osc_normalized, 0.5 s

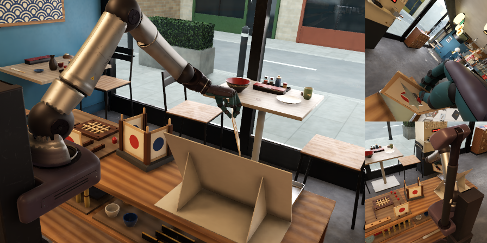R 648 -251 1113, 13 -40 -91, 46 -78 41, 0, tips 15 38 124, 24 53 125, 6 53 126, -10 42 56, -22 42 51. Base. Camera -459 -744 1580, 77 50 -39, 56 -83 5

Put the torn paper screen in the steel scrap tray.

[0.035, -0.632, -0.340, -0.137, -0.115, -0.446, 1.00, 0.000, 0.000, 0.000, 0.000, 0.000, 0.000, 0.000, 0.000, 0.000, 0.000, 0.000, 0.000, 0.000, 0.000, 0.000, 0.000, 0.000, 0.000]
